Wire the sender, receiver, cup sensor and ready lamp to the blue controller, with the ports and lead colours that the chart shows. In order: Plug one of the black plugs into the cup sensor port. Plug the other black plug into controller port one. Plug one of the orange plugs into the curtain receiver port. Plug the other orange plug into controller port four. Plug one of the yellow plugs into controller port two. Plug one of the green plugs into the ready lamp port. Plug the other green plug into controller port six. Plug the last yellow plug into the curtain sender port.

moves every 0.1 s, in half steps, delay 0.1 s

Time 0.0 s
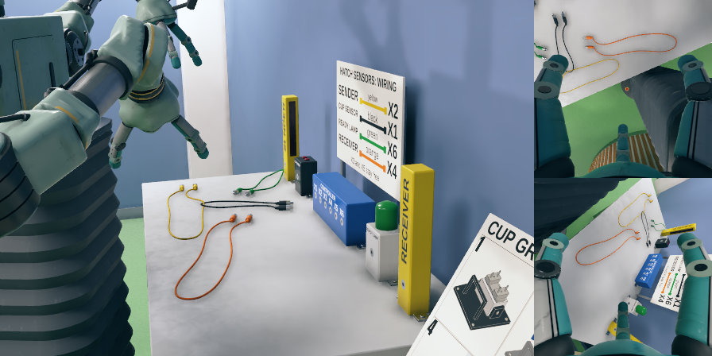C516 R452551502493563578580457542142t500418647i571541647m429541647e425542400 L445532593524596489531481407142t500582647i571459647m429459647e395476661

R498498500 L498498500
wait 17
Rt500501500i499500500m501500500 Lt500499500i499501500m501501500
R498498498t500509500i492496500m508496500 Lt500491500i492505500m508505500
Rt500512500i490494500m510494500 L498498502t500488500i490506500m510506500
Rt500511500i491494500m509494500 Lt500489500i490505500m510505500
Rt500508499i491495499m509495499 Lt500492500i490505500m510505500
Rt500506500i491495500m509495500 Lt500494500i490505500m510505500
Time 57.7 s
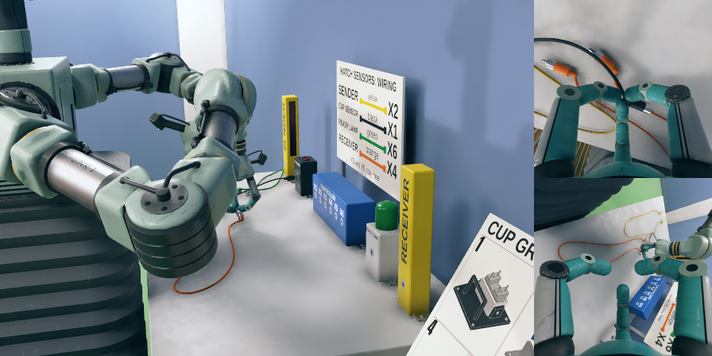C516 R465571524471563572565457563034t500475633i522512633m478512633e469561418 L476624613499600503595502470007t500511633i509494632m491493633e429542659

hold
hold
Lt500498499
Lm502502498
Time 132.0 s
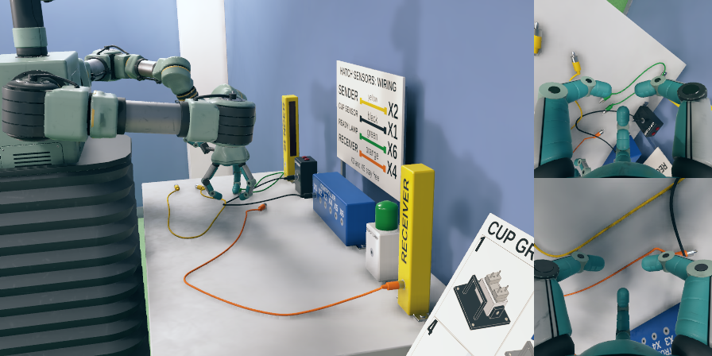C516 R473617622500600500594500534053t500466635i530517635m470517635e478556552 L454598701534590527527463589034t500525633i521488633m479488633e376541724

hold
hold
hold
hold
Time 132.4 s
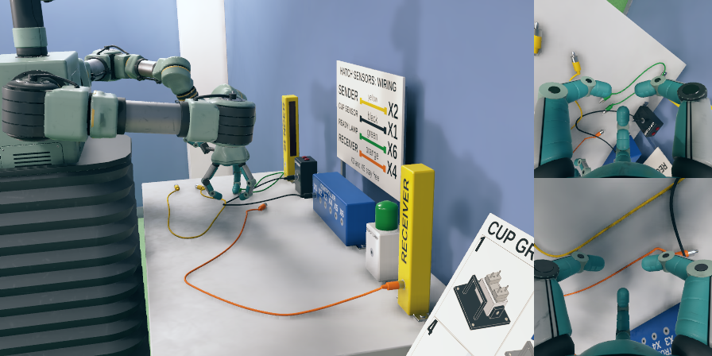C516 R473617622500600500594500534053t500466635i530517635m470517635e478556552 L454598701534590527527463589034t500525633i521488633m479488633e376541724

hold
hold
hold
hold
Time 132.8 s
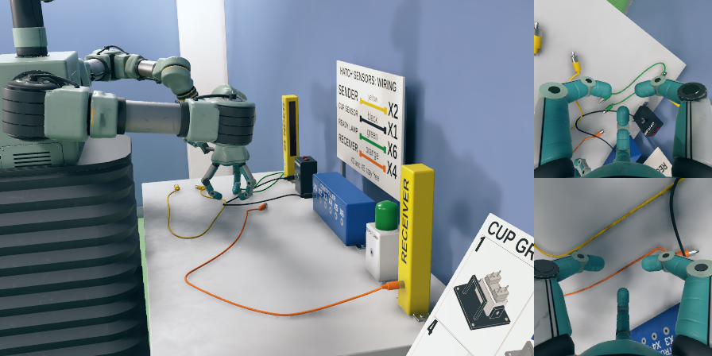C516 R473617622500600500594500534053t500466635i530517635m470517635e478556552 L454598701534590527527463589034t500525633i521488633m479488633e376541724

hold
hold
R499496488t500506498i494497498m505497498
R498496478t500512498i489494498m511494498
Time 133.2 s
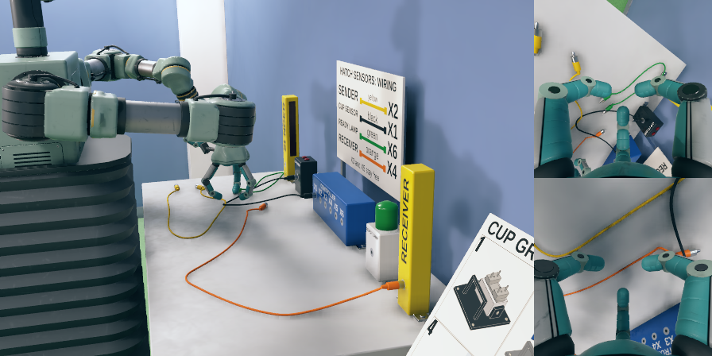C516 R473617622500600500594500534053t500466635i530517635m470517635e478556551 L454598701534590527527463589034t500525633i521488633m479488633e376541724

R499494450502494498500i490494498m510494498
R499496424504488494500i495497499m506497499
R499502392507478490500t500503499i496497499m504497499
R499508374509468491500t500504499i498499499m502499499e513526367
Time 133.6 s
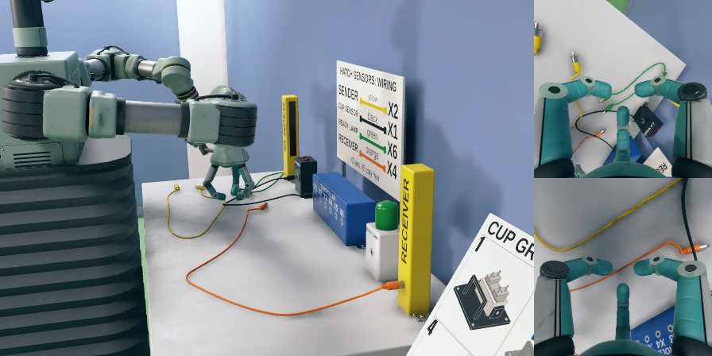C516 R473616614502600502593498537030t500477633i520512633m480512633e480556540 L454598701534590527527464589034t500525633i521488633m479488633e376541724

R499516364502458494500t500506498i495497497m505497497e503538366
R499520366496456502500t500500499i499499499m502499499
R500526382492462505500t500502498i494497497m506496497
R501532404491470509500t500499501i500500501m500500501
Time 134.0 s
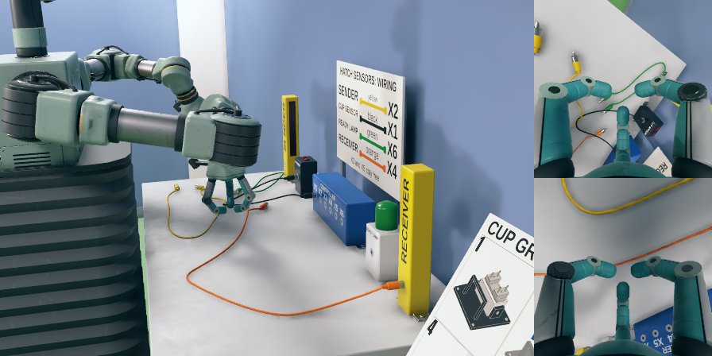C516 R473619595504600504584494554022t500482631i517510631m483510631e480560523 L454598700534590527527463589034t500525633i521488633m479488633e376541724

R499530434493482508500t500502499i497499499m503498499
R499526460t500499502i503501503m497502503
R497526480m498502502
R497534490
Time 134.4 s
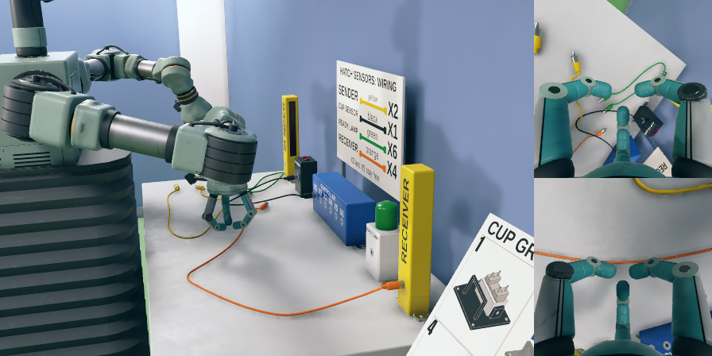C516 R473624582500600501576500565020t500481632i516509631m485509632e478564511 L454598701534590527527463589034t500525633i521488633m479488633e375541724

R496538496t500499500
R498536498m499500500
R498528498
R498520498e492526501
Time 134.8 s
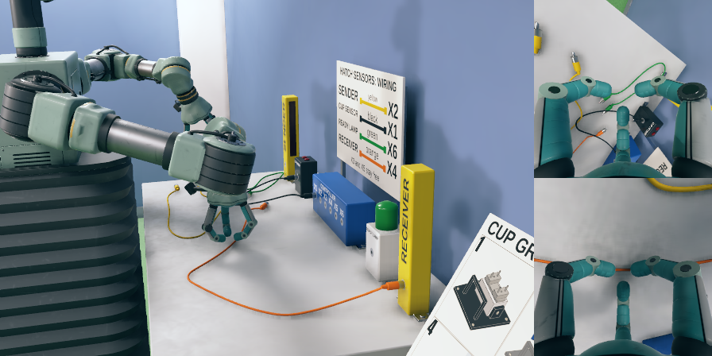C516 R473631581500600500576500565024t500480632i517510633m483510633e477569511 L454598701534590527527463589034t500525633i521488633m479488633e375541724

R498514498
R498508498
hold
R498500498
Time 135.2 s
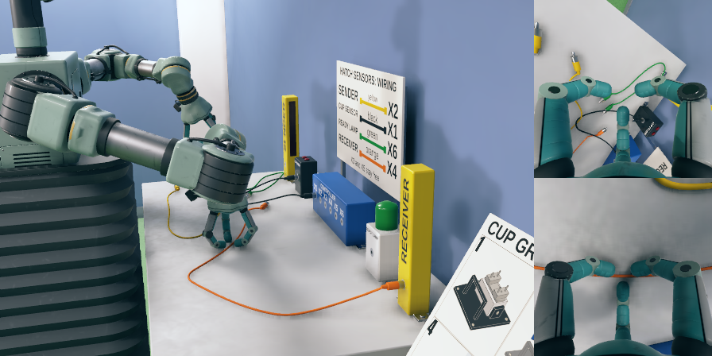C516 R473633581500600500576500565024t500480632i517510633m483510633e476572511 L454598701534590527527463589034t500525633i521488633m479488633e376541724

Rt500504500i496498500m504498500
Rt500505500i495498500
Rm504498500
Rt500504500i496498500m504498500
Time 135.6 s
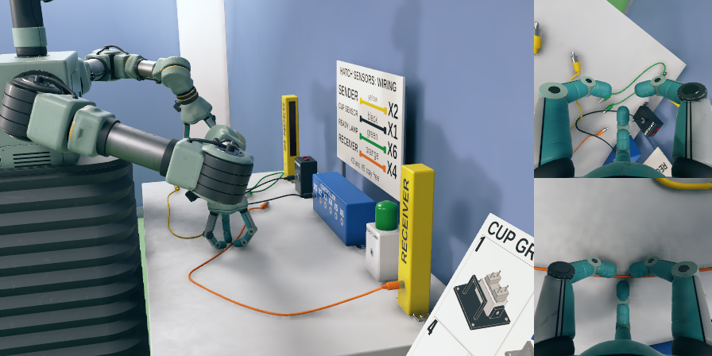C516 R473633581500600501576500565016t500484632i514508633m486508632e476572511 L454598701534590527527463589034t500525633i521488633m479488633e376541724

Rt500504500i496498500m504498500
Rt500504500m504498500
Rt500502499i497498498m503498498
Rt500506496i490494493m509494493
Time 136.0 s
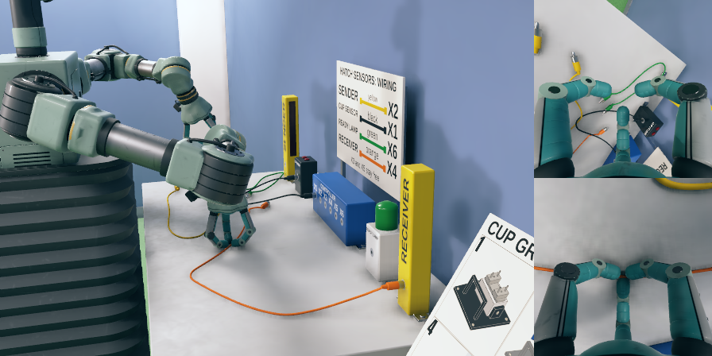C516 R473633581500600501576500565007t500489632i510506632m490506632e476572511 L454598701534590527527463589034t500525633i521488633m479488633e376541724

Rt500509494i487492490m513492490
R499498492t500506496i491495494m508495494
R499496482t500503499i495497498m505498498
R498496464i496498498m504499498
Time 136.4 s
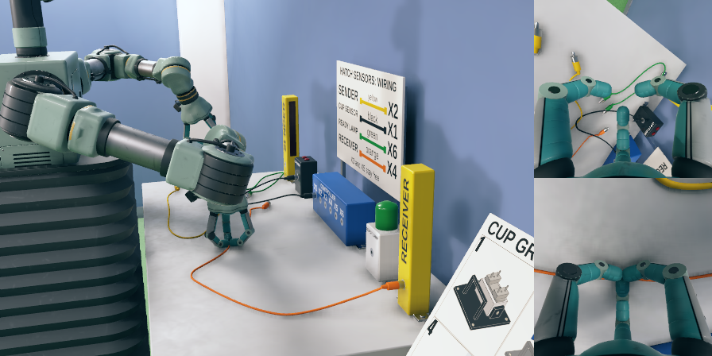C516 R473634581500600500576500565002t500490631i507504631m492504630e476572510 L454598701534590527527463589034t500525633i521488633m479488633e376541724

R498496448t500502499m503499499
R497498432t500502499i497499498
R497498424i498499499m502500499
R497498424t500501500i499499500m501500500
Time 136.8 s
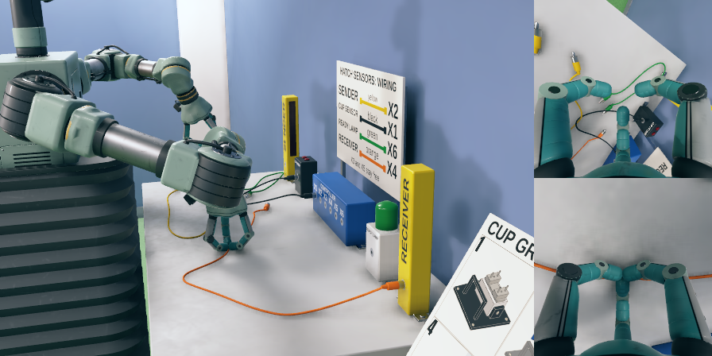C516 R473633573500600501576500565002t500490632i507504631m492504631e474571500 L454598701534590527527463589034t500525633i521488633m479488633e376541724

R497498430i499500500
R496498446
R497498462
Rt500500501
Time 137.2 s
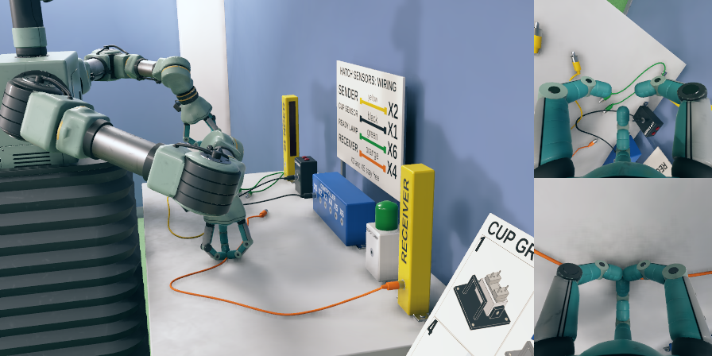C516 R472633562500600501576500565002t500491632i507504632m492504632e470570491 L454598701534590527527463589034t500525633i521488633m479488633e375541724

R499498490m500500501
hold
Ri500499500
hold
hold
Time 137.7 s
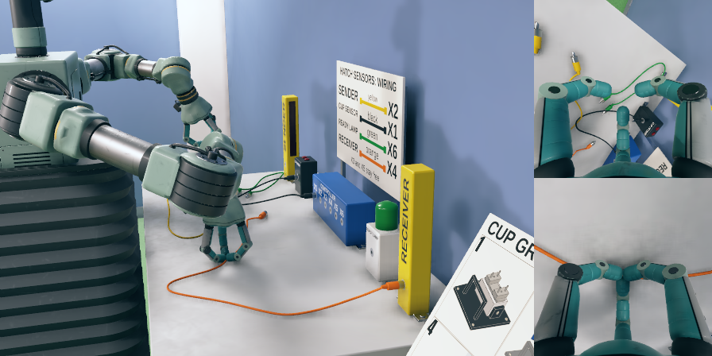C516 R472633560500600501576500565002t500491633i508504632m492504632e470570490 L454598701534590527527463589034t500525633i521488633m479488633e375541724

Ri499500500 L503498490
L507500478
L519504451498496500500
L533508424494492500500
L547512395486484497500
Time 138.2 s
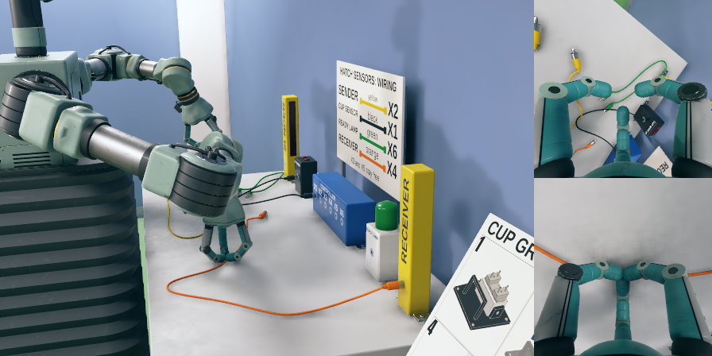C516 R472633560500600500576500565002t500491633i507504632m492504632e470570490 L456599697534590527526464590034t500525633i521488633m479488633e382540723

L554516379478474495500
L557518372469462488500
L555518371461454479500e605528463
R498500498 L555518373458450475500e593538460
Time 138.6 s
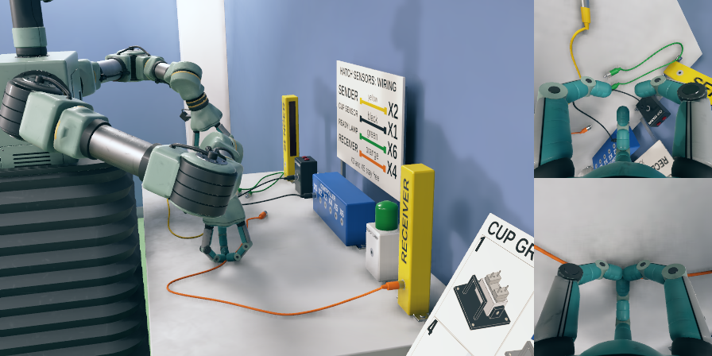C516 R472633560500600501576500565002t500491633i507504632m492504632e470570490 L464602680533592522514473595034t500525633i521488633m479488633e397542719

L555518373458446475500
L555518375459444485500
L556522380460442499500
L558524386465444520500
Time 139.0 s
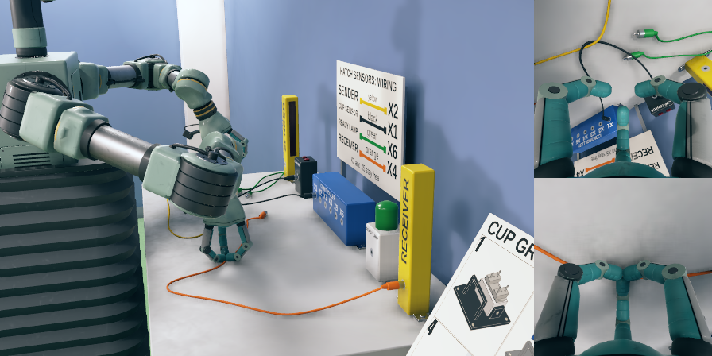C516 R472633560500600500576500565002t500491633i507504632m492504632e470570490 L474605656540591510478499598034t500525633i521488633m479488633e417551709

L558524390467446536500
L558526392473452548500
L555532396476456553500
L552538407483466545500
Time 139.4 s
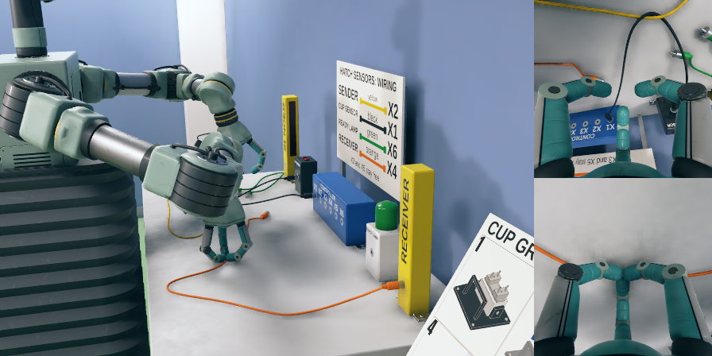C516 R472633560500600501576500565002t500491633i507504632m492504632e470570490 L483611638518598502449507585034t500525633i521488633m479488633e436556692

L545542423490474533500
L534538448495486518500
L522528471497492508500
L509514489
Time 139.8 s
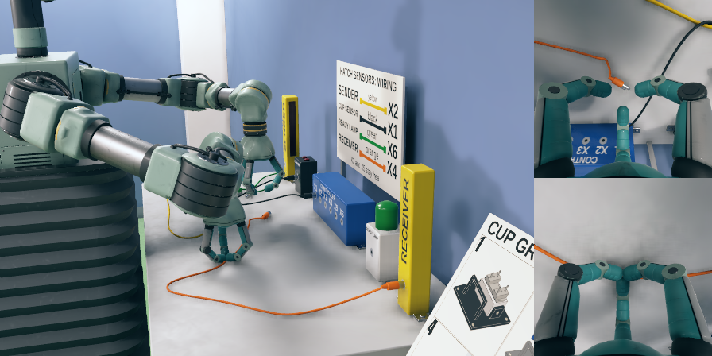C516 R472633560500600501576500565002t500491633i507504632m492504632e470570490 L490617625499600498436501577034t500525633i521488633m479488633e445560679

hold
hold
L498498500
hold
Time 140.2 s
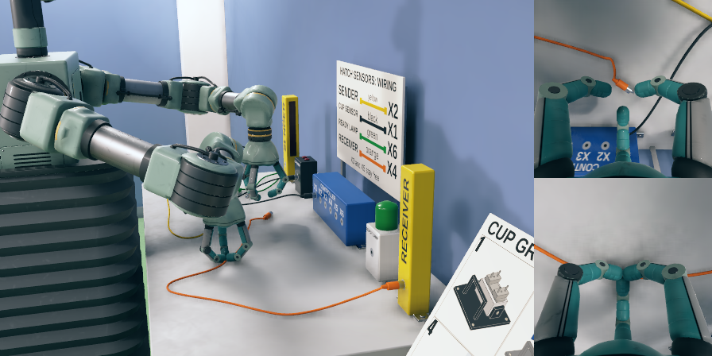C516 R472633560500600501576500565002t500491633i507504632m492504632e470570490 L491619624498600497435501576034t500525633i521488633m479488633e445561679

hold
hold
hold
hold
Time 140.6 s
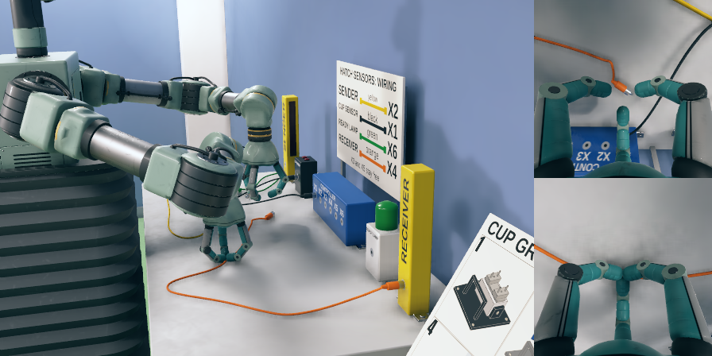C516 R472633560500600501576500565002t500491633i507504632m492504632e470570490 L491619625498600497435501576034t500525633i521488633m479488633e445561679

hold
hold
hold
hold
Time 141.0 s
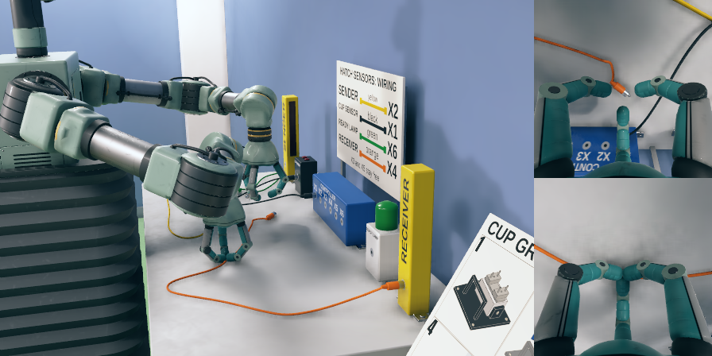C516 R472633560500600501576500565002t500491633i507504632m492504632e470570490 L491619625499600497435501576034t500525633i521488633m479488633e445561679

hold
hold
hold
hold
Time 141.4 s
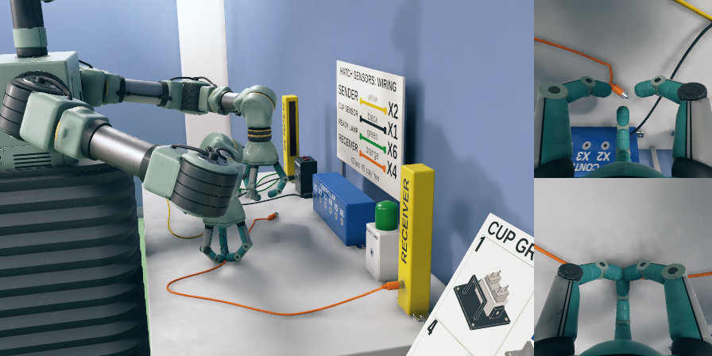C516 R472633560500600501576500565002t500491633i507504632m492504632e470570490 L491619625499600497435501576034t500525633i521488633m479488633e445561679

hold
hold
hold
hold
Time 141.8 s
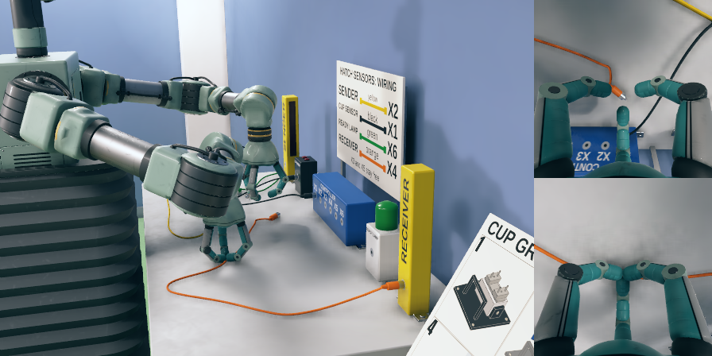C516 R472633560500600501576500565002t500491633i507504632m492504632e470570490 L491619625499600497435501576034t500525633i521488633m479488633e445561679

hold
hold
hold
hold
